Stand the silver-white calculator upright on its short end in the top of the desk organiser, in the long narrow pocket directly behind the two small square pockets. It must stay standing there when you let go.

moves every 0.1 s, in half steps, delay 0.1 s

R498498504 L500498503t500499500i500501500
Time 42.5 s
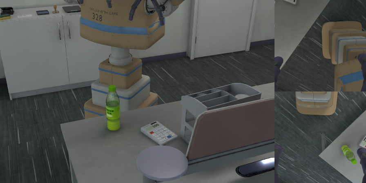C528 R449589612500600500587500451126t500426646i500574647e417537665 L503604599500600500413500549126t500575646i500426647e560538607

L506500498500498503500t500496501i500507502
L514504488502496506500t500483505i500527506e525512505
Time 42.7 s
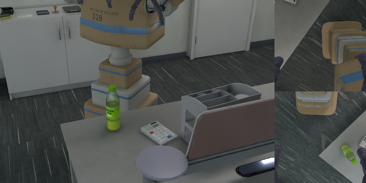C528 R449589612500600501587500451126t500426646i500574647e417537665 L503604599499600500413499549126t500573646i500428647e561539607

L525510476505492512500t500495502i500508503e545522509
L534516466506488519500t500482503i500527503e562538508
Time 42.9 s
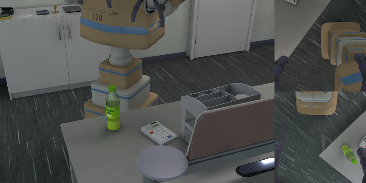C528 R449589612500600501587500451126t500426646i500574647e417537665 L506605596495600502412494546104t500563650i500442651e565541608

L540526455505484525500t500506497i500489496e571556503
R500498503 L540536448505482527500t500493500i500512500e570570498
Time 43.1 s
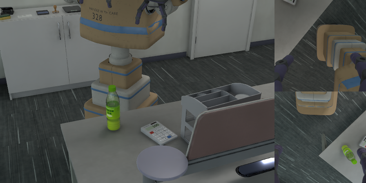C528 R449589612500600500587500451126t500426646i500574647e417537665 L510608591485599504410485541093t500559650i500449652e573547608

L533548443505480527500t500511496i500482495e563574496
L527554443504478526500e554574496
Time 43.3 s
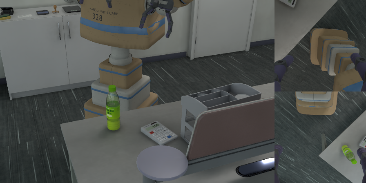C528 R449589612500600500587500451126t500426646i500574647e417537665 L513612586476597506410476535098t500561649i500446651e577551608

L520562441502476524500e546578492
L513568439500472521500e538592480
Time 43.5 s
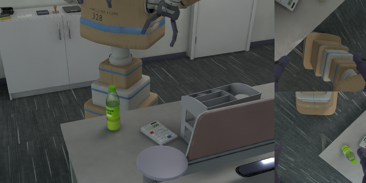C528 R449589612500600500587500451126t500426646i500574647e417537665 L516619579466594505410466527116t500568647i500435648e583560607

L505574438499472517500e525600468
L499580438499472514500e510602462
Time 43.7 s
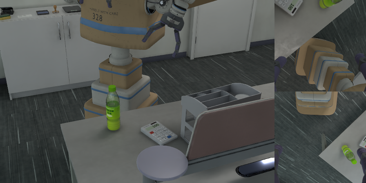C528 R449589612500600500587500451126t500426646i500574647e417537665 L517626572458591502411458517121t500569646i500432647e587569605

L495584441501470507500e501588465
L489586444500468503500e491580465
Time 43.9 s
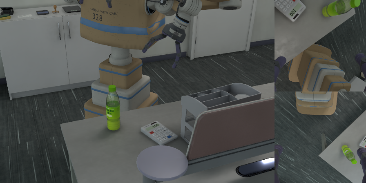C528 R449589612500600500587500451126t500426646i500574647e417537665 L516636565454589499412454508122t500570646i500431647e589581601

L488580449500470500500e483582465
L500496503500500500500e502502499
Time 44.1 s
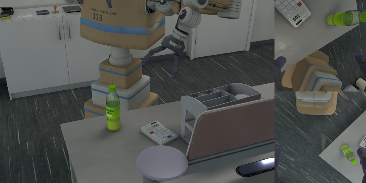C528 R449589612500600500587500451126t500426646i500574647e417537665 L515645559453588494412453498122t500570646i500431647e588590598

hold
hold
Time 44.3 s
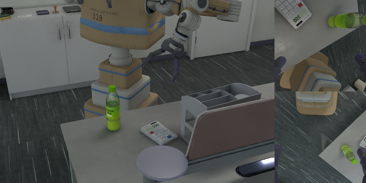C528 R449589612500600501587500451126t500426646i500574647e417537665 L515644560453588496412453499122t500570646i500431647e588592597

hold
hold
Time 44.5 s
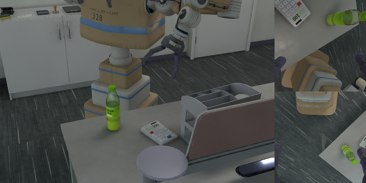C528 R449588613500600500587500451126t500426646i500574647e417537665 L515643561453588496412453500122t500570646i500431647e588590598

L500500500
R497494505499500498500 L498512494500494500500
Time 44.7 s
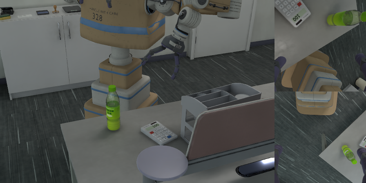C528 R449589612500600501587500451126t500426646i500574647e417537665 L515644560453588496412453500122t500570646i500431647e588590597

R494490505 L494530484500488500500
R491488502497502497500e489506491 L490552469500480497500e477572467
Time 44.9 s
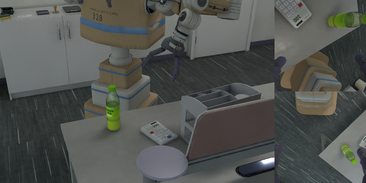C528 R448588613501600500587499451126t500426646i500574647e416537665 L515647558453588494412453496122t500570646i500431647e588592596

R492488499497502497500e487508488 L486572456502474493500e466584458
R490488501499502496500e487506490 L483582452504470489500e458566457
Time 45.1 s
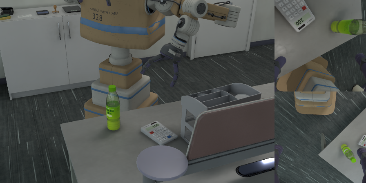C528 R448587612502600499587498450126t500426646i500574647e416537665 L514653555455589491412454489122t500570646i500431647e586597594

R491486502499502496500e486502493 L482582455504470486500e454550458
R493486504497502497500e488504492 L483578459506470482500e448540458
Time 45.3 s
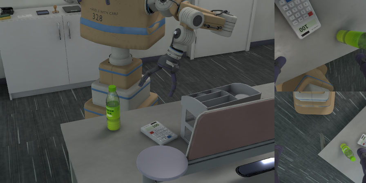C528 R447586612503600499586497449126t500426646i500574647e414537664 L512662549460591489412458479122t500570646i500431647e582605589

R493486504497502497500e489506491 L486574462507468481500e441530456
R493490504e489506491 L490568467507470478500e440518457
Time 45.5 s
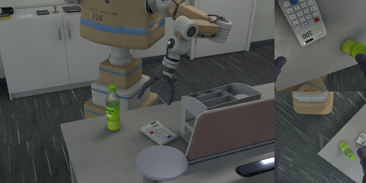C528 R446584612505600497586495449126t500426646i500574647e412537664 L510674543469594488413467465122t500570646i500431647e573611582

R495494504499500498500e494506490 L494562471508472475500e435506455
L496556474508474472500e430496455
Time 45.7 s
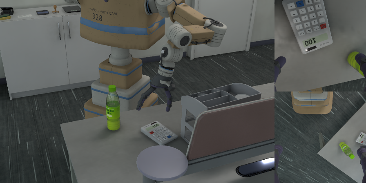C528 R446583612505600497586494449126t500426646i500574647e412537663 L510681540479597489414476454122t500570646i500431647e566612578

L500546479508476472500e427490457
L503534485508480475500e430490465
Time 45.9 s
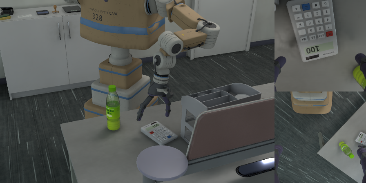C528 R446583611505600497586494449126t500426646i500574647e412537663 L510687537490599491417487446122t500570646i500431647e559611573

L502526487506484479500e436490471
L503516492503488485500e456492482
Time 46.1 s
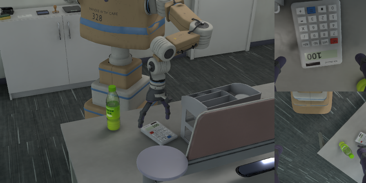C528 R446583611505600497586494449126t500426646i500574647e412537663 L511690536497600494419493442122t500570646i500431647e555610571

L502508496501492489500e466496487
L501502502
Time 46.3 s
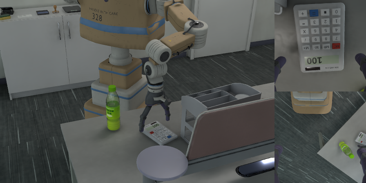C528 R446583612505600497586494449126t500426646i500574647e412537663 L511692535502600495421498438122t500570646i500431647e550609569

hold
L500496503
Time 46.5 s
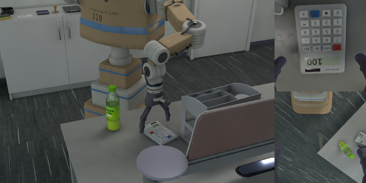C528 R446583612505600497586494449126t500426646i500574647e412537663 L511692535503600495422500438122t500570646i500431647e549609569

hold
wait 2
L498494504
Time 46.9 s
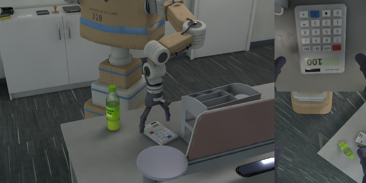C528 R446583612505600497586494449126t500426646i500574647e412537663 L511692535503600495422499438122t500570646i500431647e549609569

R498498507 L500492506
hold
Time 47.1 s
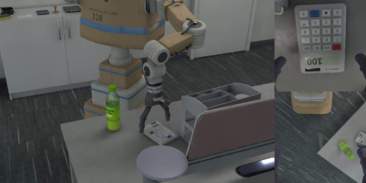C528 R446583612505600497586494449126t500426646i500574647e412537663 L511692535503600495422499438122t500570646i500431647e549609569

hold
R498498504
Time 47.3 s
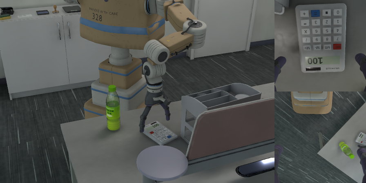C528 R445583612505600497586494449126t500426646i500574647e412537664 L511692535503600495422499438122t500570646i500431647e549609569

hold
L498498504t500494500i500505500
L497502505502500499500
L494504505t500495500i500505500e489494496
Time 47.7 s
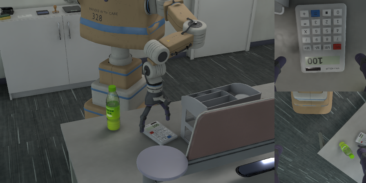C528 R445583612505600497586494449126t500426646i500574647e412537664 L511692535503600495422499438116t500566646i500434647e548609569

L492506506t500498500i500504500
L494504508t500498500i500503500
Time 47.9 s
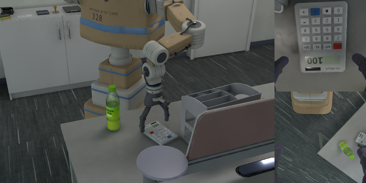C528 R445583612505600497586494449126t500426646i500574647e412537664 L510693536504600495422500438110t500563646i500437647e547608568

L497506505
L498508504t500498501i500506501e492496497
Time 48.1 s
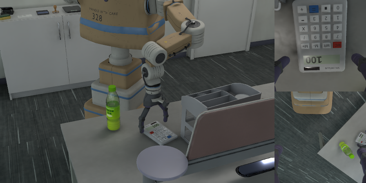C528 R445583612505600497586494449126t500426646i500574647e412537664 L510694536504600496422500438108t500563646i500438647e547608568

L500508503t500488502i500521502e492494497
L500506503t500497501i500506501e496496498
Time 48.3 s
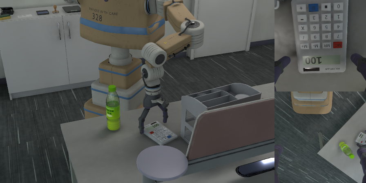C528 R445583612505600497586494449126t500426646i500574647e412537664 L510695536504600496422501438103t500561647i500442647e547608568

L500506503t500502499i500495499e492500497
L500506503t500506498i500488498e493500498
